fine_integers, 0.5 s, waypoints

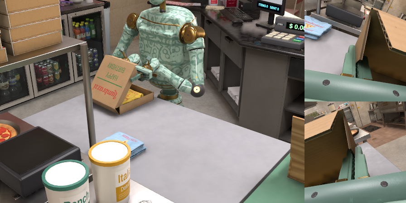R 438 -115 1041, 99 -15 5, -14 -98 -12, 2. L 454 128 1033, 99 13 -8, 14 -98 11, 2. Base. Camera 1730 1556 1810, -64 -64 -43, -70 71 -1
43774,-11490,104054,21300,-2887,22567,212,45437,12814,103341,-22758,-2775,-21221,216,0,0,0

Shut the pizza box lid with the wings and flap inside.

42507,-10772,103254,20532,-4622,23072,0,44301,12257,102541,-22011,-4383,-21595,38,4,-19,-1
